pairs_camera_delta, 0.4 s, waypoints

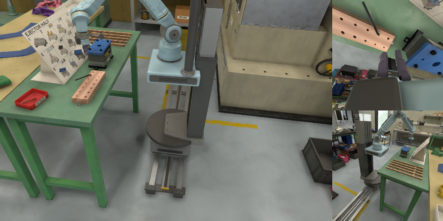R -435 -316 1341, -5 77 64, -49 -57 65, 16. Base. Camera 1597, 4 -77 -63

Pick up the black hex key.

position x=+5 y=+56 z=-10 rotation rx=+0.7 ry=-10.2 rz=-8.3 | base forward=+0 left=+0 turn_left=+0.0
